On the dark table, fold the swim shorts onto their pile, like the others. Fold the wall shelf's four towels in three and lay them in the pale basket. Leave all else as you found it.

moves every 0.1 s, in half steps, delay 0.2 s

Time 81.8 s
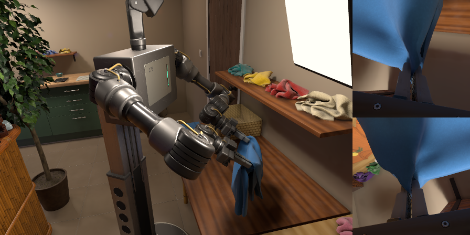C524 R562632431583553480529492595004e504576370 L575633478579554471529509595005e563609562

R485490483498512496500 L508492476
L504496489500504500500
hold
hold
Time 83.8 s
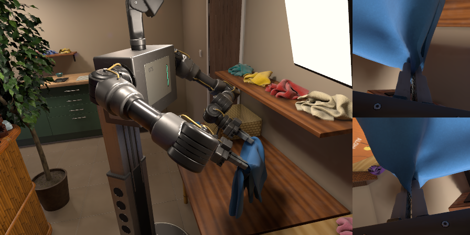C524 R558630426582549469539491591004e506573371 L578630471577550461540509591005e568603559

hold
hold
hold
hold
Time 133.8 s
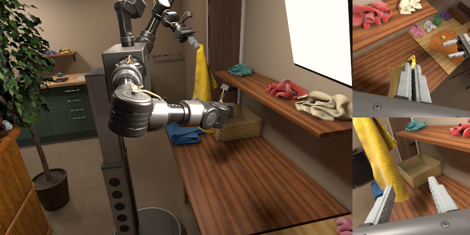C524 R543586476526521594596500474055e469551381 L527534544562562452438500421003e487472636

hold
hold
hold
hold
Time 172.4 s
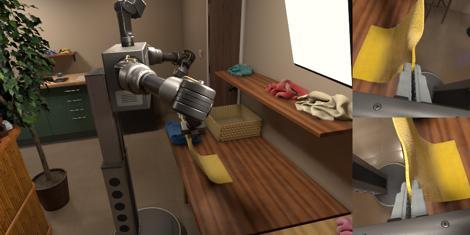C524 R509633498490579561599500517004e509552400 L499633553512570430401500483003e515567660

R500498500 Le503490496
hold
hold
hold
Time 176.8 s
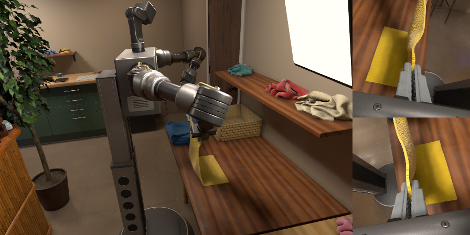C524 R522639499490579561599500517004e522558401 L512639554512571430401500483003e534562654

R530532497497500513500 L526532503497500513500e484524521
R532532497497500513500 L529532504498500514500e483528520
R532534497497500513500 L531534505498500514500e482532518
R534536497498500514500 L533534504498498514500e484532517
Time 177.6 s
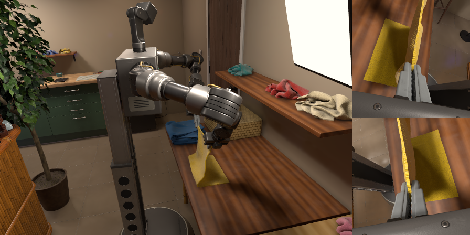C524 R534651498477578559597516517004e530562408 L524651555501570428403484483003e529571660

R538536501 L536536505
R538538501 L538536504
R539538503 L538538506503500501500
R539538503 L538538506
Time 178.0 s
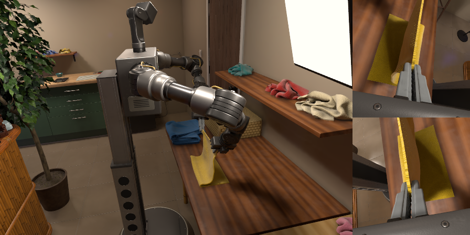C524 R541659498473577558596521517004e535565413 L530658556497570428404479483003e528576659

R540538505 L538538506503500501500
R539538503 L540538505
R540538505 L541540506504500498500
R540538505 L541540506
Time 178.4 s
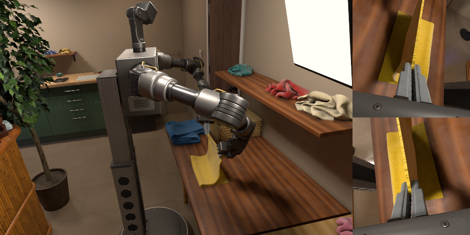C524 R549666499473577558596521517004e538570419 L538666557497571429404479483003e529579656

R540538505 L538538506503500501500
R538538506 L538538506503500501500
R538538504 L537538506504500500500
R538536504499500498500 L537538506
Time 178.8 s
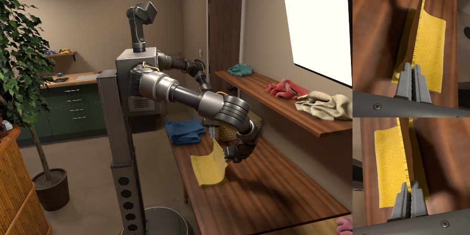C524 R557674500473577558596521517004e542575425 L546673558497572430404479483003e531583652

R538536504498500496500 L539536507504500498500
R538536506497500495500 L539536507505500497500
R538536506496500496500 L537536506506500495500
R538536506497498495500 L537536506506500495500
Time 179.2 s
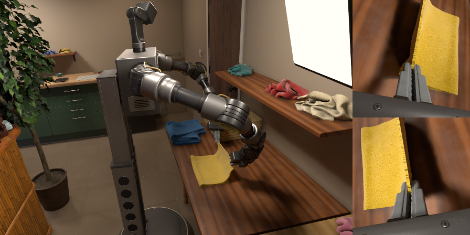C524 R564681501474578558597520517004e545580433 L554681559497573432404480483003e533586647

R538534506497500495500 L537534506504500496500
R536536505497500495500 L538534508505500497500
R535532503496500493500 L533534508505502497500
R533532504496500493500 L532532506507502496500
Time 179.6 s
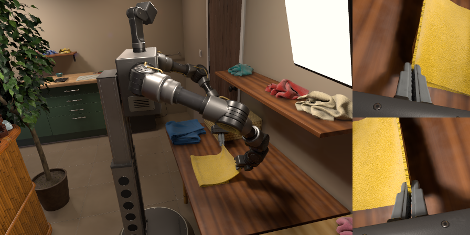C524 R572689502476579556597517517004e547585441 L562688560499576435403484482003e534590642

R531530505497500495500 L529530505506500495500
R529528504497500495500 L528528506504500496500
R526528503499500494500 L526528507504500496500
R525526505499500494500 L525526505504500496500
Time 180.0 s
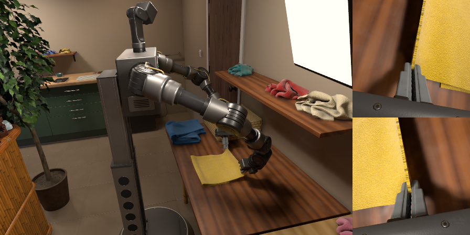C524 R579695503479581554598514517004e548590449 L568695561500579438402487483003e535593635

R524526504499500494500 L522524505504500496500
R521522503499500494500 L521522505504500496500
R514514502 L513514503503500496500
L505506502
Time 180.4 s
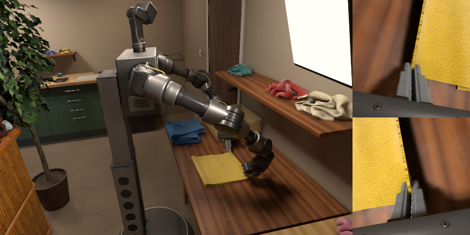C524 R583700504482582554598510517004e547596456 L573700562502580440402490483003e535596630

hold
hold
hold
R500500500498500496500 L504500500505500497500
R502500499498500492500 L510502502513500496500
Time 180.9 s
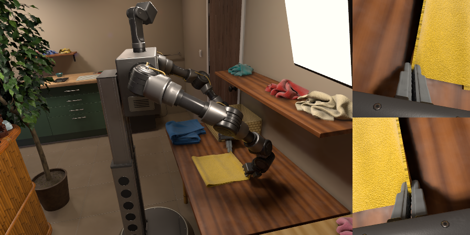C524 R585702504483583554598509518004e547598459 L574701563503581441402491483003e535598628

R502498499497500490500 L513502503517500494500
R502500499498500492500 L513502505517500494500
R502500499498500492500 L513502505517500494500
R500500500498500492500 L513500505517500494500
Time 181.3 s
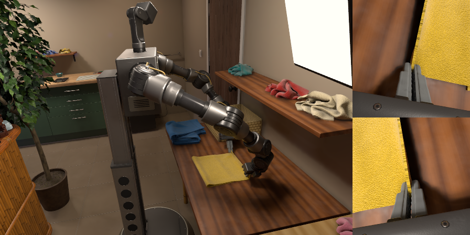C524 R585702504486584553598505517004e547596456 L576702563505584446402495482003e537596626

R501500502499500494500 L508500503
R500500500
hold
hold
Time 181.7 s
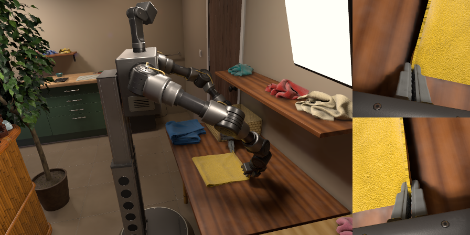C524 R585702504491585552598500517004e547595454 L578702564508589455402500482003e538594623

hold
R504500500498500501510 L505500502503500501511
R510500502497500499523 L511500504504500500524
R514500502495500498500 L515500504504500500500e501506488
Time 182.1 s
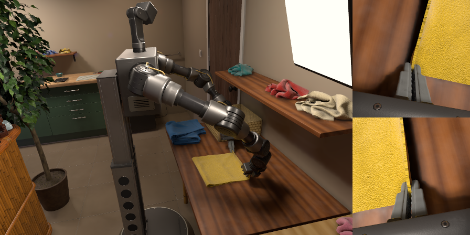C524 R585702504491585552598500517004e547595454 L578702564508589455402500482003e538594623

R517500503495500498500 L515500504504500500500e499508489
R522500505495500494500 L518500505505500497500e501508488
R529500504496500488500 L521500505504500496500e501506488
R536500505495500485500 L522500505506500495500e500504487
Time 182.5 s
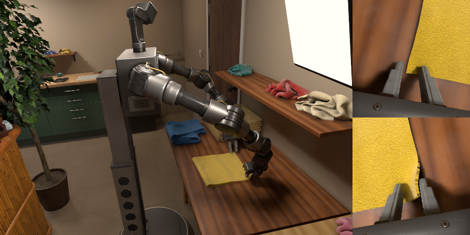C524 R588702504492587549598500518027e548595457 L581702564508590458402500482027e539594621

R538500506495500485500 L524500504506500495500
R538500506495502485500 L524500504506500495500
R535500503497502486500 L521500507505500493500
R526496503496502487500 L515496504506500495500
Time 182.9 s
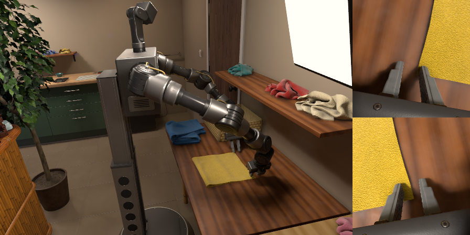C524 R595702505500589546598491518027e548595460 L586702565511592462402505482027e539595618

R513492500494500487504 L508492503507500496504
R504478498491500491500 L499478503508500498500
R496466493491502495504 L493464504506500499506
R491450491490502498500 L489448505507498501500
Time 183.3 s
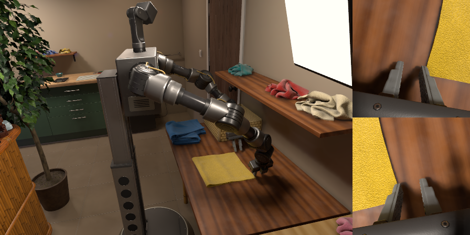C524 R600701506508590543597483517031e549594461 L588701566514593466402508483030e539594616

R486444489491502500500 L485444505508498503500
R490460494494502501500 L488462504
R494482496 L494484501
hold
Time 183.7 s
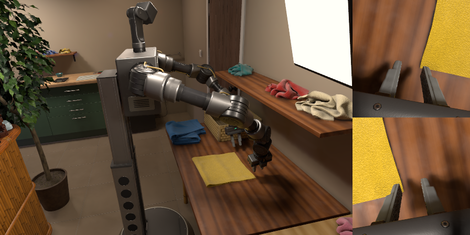C524 R598691504510592537597482517033e551584454 L586692567514595471402509482033e542586620

hold
R501502502
hold
R498500501500502500500 L497498499500498500500
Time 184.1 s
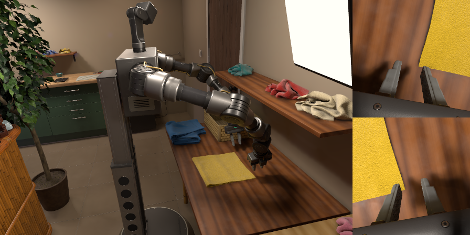C524 R598690504510593537597483517033e552582453 L586691567513595471402509482033e542584621

R493496499499514503500 L492496497501486502500
R487494497498528505503 L489494496502472504503
R485494496498536505500 L487494495500464504500
R485494496498538505500 L485494496500462504500
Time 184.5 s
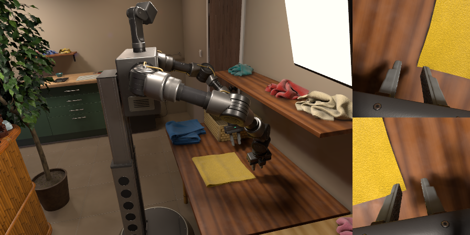C524 R597690504511593536598484511033e551582453 L585690567514595472403508476033e542584621

R483496497497538508500 L482496495500462504500
R483494497497538508500 L482496495501462506500
R484496495497538508500 L482496495501462506500
R485496496499538507503 L485496496503462505503
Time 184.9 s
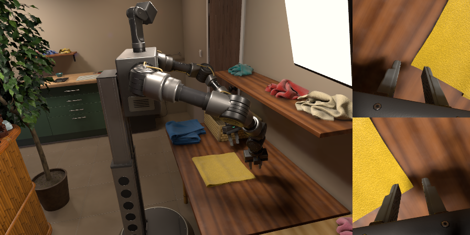C524 R594689503515594531598489485036e550582449 L582689566518595476412505452036e542585623

R485496496499538507500 L485496496502462504500
R483496497498538505500 L484496495500464504504
R485496496496536506500 L483496497500464504500
R485498496497536508500 L483498497501462506500
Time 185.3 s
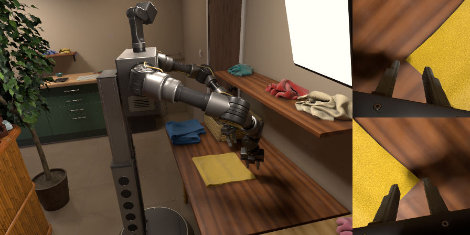C524 R591688502518595525591493460039e549582446 L579688565520596482428502431040e541586623

R486498498499538507500 L482498495501462506500
R482498495499538507503 L484498495501462506500
R482498495497538508500 L484496495503462505503
R483498497497538508504 L482498495503462505500
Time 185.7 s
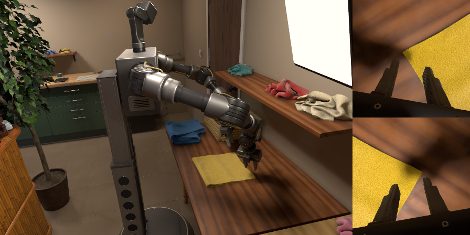C524 R588688502520596519578497437039e549583445 L575688565520597488448500414040e541589622

R484498499496538506500 L482498495500464504500
R483498497496538506500 L483498497500464504500
R484498499499538507500 L483498497501462506500
R483500497499538507500 L482500495503462505500
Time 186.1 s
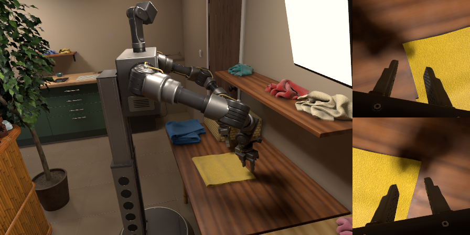C524 R584687501519597512559499419043e549585446 L572687564519598494472499404043e540591620

R482500495499538507500 L482500495503462505503
R484500495497536508503 L482500495503462505500
R483498497497536508500 L485498496501462506500
R484500499496538506500 L483500497500462504500
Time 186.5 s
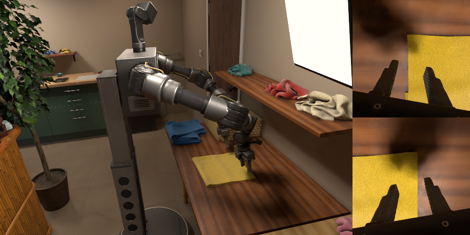C524 R581687500516598507536500407043e548587447 L569687563516599499499500400046e540593617

R484500499498538505500 L483500497500462504500
R484500499500536504500 L482500495500462504500
R483500497500536504500 L484500495497462504500e501504488
R483502497500536504500 L483502493497462504500e503498487
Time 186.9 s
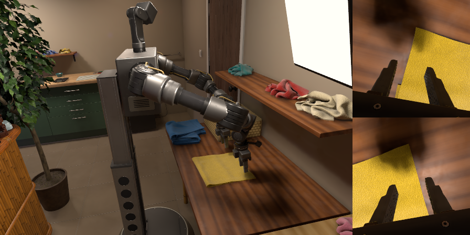C524 R578687500513599502510500401046e548588449 L565687562513599503525500403046e539595614

R483502497500536504500 L484502495498462505500e505492487
R484502499500536504503 L482502495498462505503e506488486
R484502499500536504500 L483502497500462504500e506488486
R484502499500536504500 L484502495499464503500e505490488
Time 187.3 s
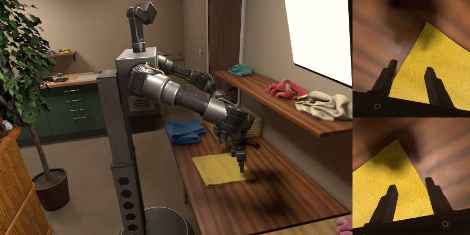C524 R575687499510599499485500401046e548590449 L562688561509600505550500413046e539595611

R484502499500536504500 L483502493497462504500e502496490
R483504497500536504500 L483502493497462504500e501498493
R485504501500536504500 L484502495498462505500e503496492
R484504499500534504500 L484504495498462505500e505494491
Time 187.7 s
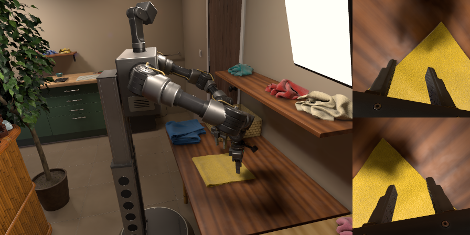C524 R571688499507600497461500408049e547593450 L559688560505600505571500429049e540594609

R485504501500534504500 L484504495498462505500e500500496
R484504499500536504500 L484504495497462504500e497506499
R483504502500536504500e501500506 L484504495499462503500e497504499
R484504499500536504500e504492504 L484504495499462503500e500500496
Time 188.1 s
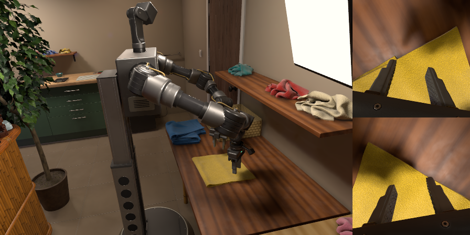C524 R568689499503600496439498420049e546595450 L555689559500600505587502451049e541593608

R485504501500536504500e504496503 L483506493498462505500e499502498
R484506499501536506500e498506501 L483506493498462505500
R485506501500536504500e498504501 L484506495498462505500
R485506501500536504500e501498502 L484506495497462504500
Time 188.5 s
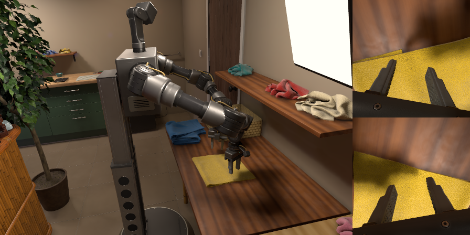C524 R565690499499600496421496438049e546595451 L552690557497600503597504476049e540594607

R483506502500536504500e500498500 L484508495497462504500
R485506501500536504500 L486506494497462504503
R485508501500536504500 L486506494498462505500e496510504
R487508500500534504500 L486506494500464504500e496508504
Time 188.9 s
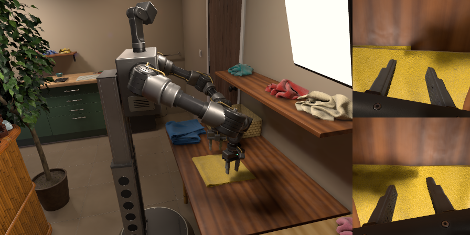C524 R562691499494600497409494460049e546595451 L549691556493600500600507502049e539597609

R491504500501522502500 L491504495499476503500
R496500500501508502500
hold
R500500500
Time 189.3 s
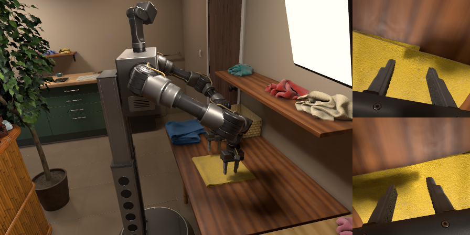C524 R560692499492600498403492478049e545597450 L547692555491600498597509522052e538599609

hold
hold
hold
R500498500 L500498500
Re502502499 Le503502501
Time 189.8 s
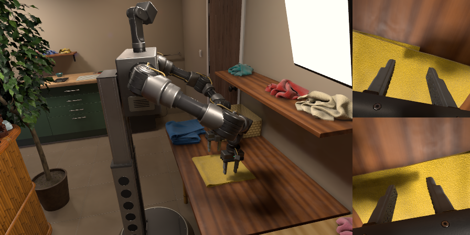C524 R560692499491600498403491478049e545597450 L547692555491600498597509522052e538599610

Re503504496 Le504506503
Re504510496 Le506510504
R500498500e505512493 Le507510505
Re507514492 L500498500e508514507
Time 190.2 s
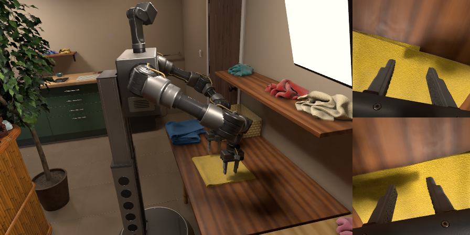C524 R560692499491600498403491478049e545598450 L547692555491600498597509522052e538600610

Re507516492 Le508516507
Re507518492 Le510518506
Re507518492 Le510518506
Re508518494 Le510520506
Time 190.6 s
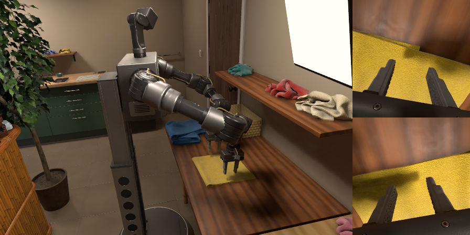C524 R560692499491600498403491478049e546600448 L547692555491600498597509522052e539602611

Re508520494 Le510520506
Re508520494 Le509520505
Re506520495 Le509518505
Re506518495 Le508516503
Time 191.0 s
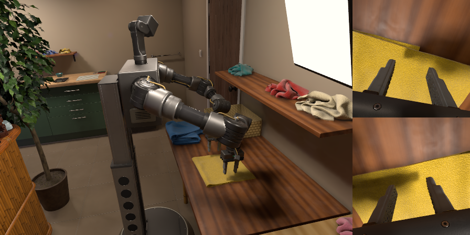C524 R560692499492600498403491478049e548604447 L547692555491600498597509522052e541606613

Re507514496 Le508516503
R500502500e508508498 Le507514501
Re508502498 L500502500e507508501
Le506502499
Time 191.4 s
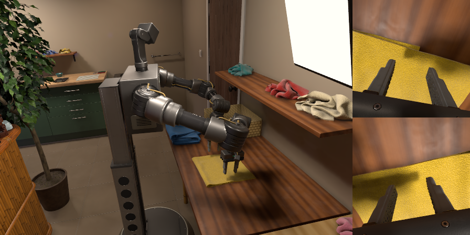C524 R560692499491600498403491478049e549608446 L547692555491600498597509522052e543610614

hold
hold
hold
hold
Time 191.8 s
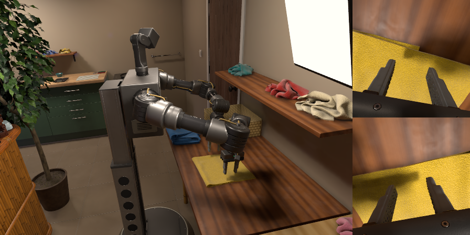C524 R560692499491600498403491478049e550608445 L547692555491600498597509522052e544611614

R500516500e502498504 L500516500e501502497
R500532500e504496507 L500532500e503498496
R500540500e505496511 L501540502e503496492
R501540502499502498500e506496513 L503538501e502494490
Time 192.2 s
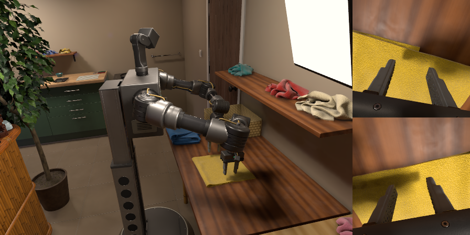C524 R560694499491600498403491478049e550608445 L547694555491600498597509522052e544611614

R501540502e504498513 L501538502e503494487
R502538499e504498513 L500538500e503496487
R502524499e503496505 L500524500499500498500
R500508500500500500503 L500510500499500498497
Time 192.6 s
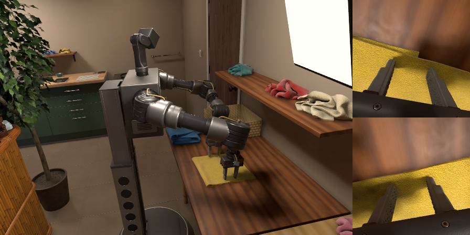C524 R560702499492600498403491479049e551608448 L547702555491600498597509522052e545610612

R500508500501500502503
hold
L500506500
hold
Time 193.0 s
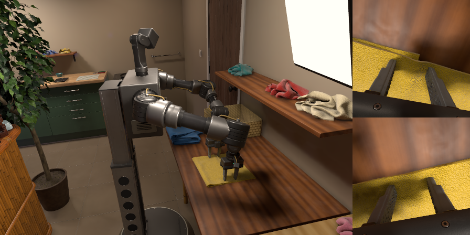C524 R560703499492600498403492478050e552607449 L547703555492600498597508522049e545609611

hold
R497506499500500500493 L497506499501500502494
R495506498500500500490 L495506498501500502490
R492506497 L493506499
R489506496499500503490 L490506498501500502492
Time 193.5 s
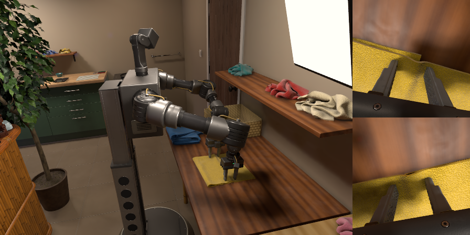C524 R560703499493600498403492478044e552607449 L547704555492600498597508522044e545609611

R489506496499500503490 L488506499
R489506496499500503495 L490506498498500501494
R489506496 L490506498
R490506498501500502493 L490506498501500502492
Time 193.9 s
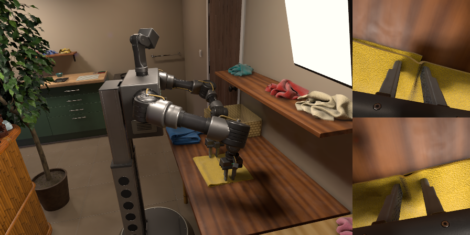C524 R559704499492600498403492478032e552607448 L546704555492600499597508522032e545609610

R490506498 L490506498
R492506497500500500494 L490506498501502502492
R489506496 L488506499
R491506495498500501494 L488508499500500500491
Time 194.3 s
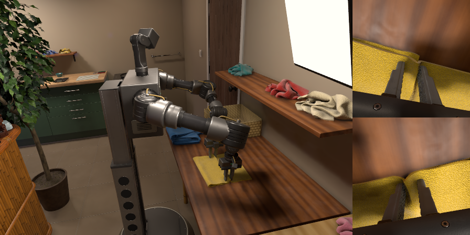C524 R558704499492600498403492478021e551607448 L545704555492600498597508522023e545610610

R489508496 L488506499500500500491
R489508496501500502494 L488508499
R489508496501500502494 L490508498
R491508495 L491508500501500502493
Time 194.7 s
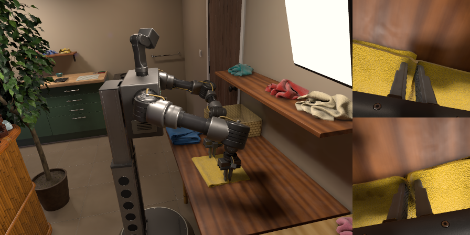C524 R556704498492600498403492478012e551607447 L544703554492600498597508522013e545610611

L491508500
R494508496 L494508501501500502494
L496510500501500502494
L496510500501500502495
